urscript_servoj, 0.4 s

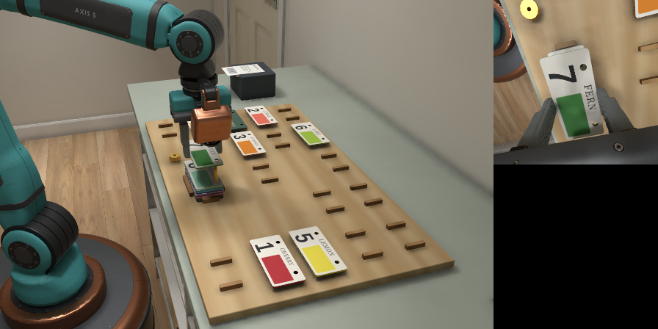R joints 6 -16 119 0 78 61, 480 -42 104, 0 0 -100, 92 40 0, 54. Camera 664 -916 565, -9 87 -49, 99 11 0
servoj([0.0999, -0.2853, 2.0754, 0.0011, 1.3534, 1.0602])
rq_move(130)

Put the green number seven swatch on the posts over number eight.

servoj([0.1011, -0.2889, 2.0798, -0.0007, 1.3539, 1.0591])
rq_move(153)
